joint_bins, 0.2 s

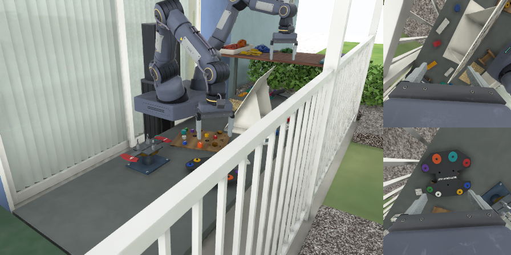R joints 20 32 -6 85 -18 56 29, 480 -421 160, 0 0 -100, -69 -73 0, 103. L joints 8 17 16 86 -25 81 -47, 463 258 337, 0 0 -100, -86 -51 0, 100. Torso joints 536. Base. Camera 976 -1260 597, -53 75 -39, 81 58 0

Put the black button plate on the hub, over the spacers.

131 134 128 126 128 124 125 239 133 127 124 126 129 128 128 231 128 128 128 128
